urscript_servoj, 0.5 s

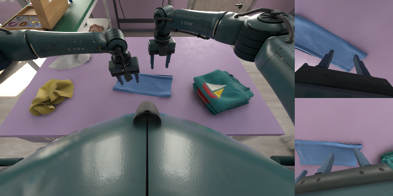R joints 88 9 -101 54 -80 85 37, 555 -61 896, -13 0 -99, 12 -99 -2, 62. L joints 86 30 -99 100 -101 73 -102, 468 82 883, 11 -7 -99, -11 99 -8, 62. Torso joints 396. Base. Head 0 57. Camera 99 0 1310, 54 0 -84, 0 -100 0
servoj([1.5290, 0.1495, -1.7561, 0.9388, -1.3990, 1.4822, 0.6515]) # right
rq_move(111) # right
servoj([1.4927, 0.5265, -1.7289, 1.7389, -1.7560, 1.2826, -1.7795]) # left
rq_move(111) # left
set_torso([0.396])
set_base([0.000, 0.000, 0.0000])
set_head([-0.0009, 0.9995])

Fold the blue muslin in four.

servoj([1.4928, 0.0078, -1.7880, 0.7536, -1.3494, 1.4624, 0.8848]) # right
servoj([1.4978, 0.4262, -1.7825, 1.7672, -1.8364, 1.2904, -1.9056]) # left
